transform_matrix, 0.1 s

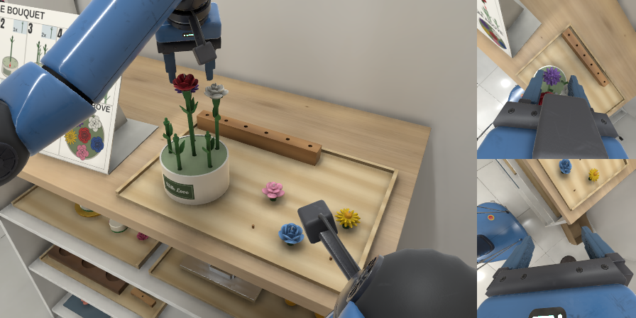R 331 -196 985, 44 19 -88, 84 -42 34, 94. L 584 179 1069, 30 26 -92, 65 -76 0, 51. Base. Camera 90 -211 1375, 67 40 -62, 51 -86 -1
right matrix: 0.302 0.843 0.445 0.331 0.889 -0.418 0.188 -0.196 0.345 0.338 -0.876 0.985; gripper: 0.094
left matrix: 0.701 0.647 0.301 0.584 0.594 -0.763 0.256 0.179 0.395 0.000 -0.919 1.069; gripper: 0.051
base: 0.000 0.000 0.000

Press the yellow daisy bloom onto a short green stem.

right matrix: 0.302 0.843 0.445 0.331 0.889 -0.418 0.189 -0.196 0.345 0.338 -0.876 0.985
left matrix: 0.768 0.549 0.330 0.606 0.504 -0.836 0.217 0.157 0.395 0.000 -0.919 1.092
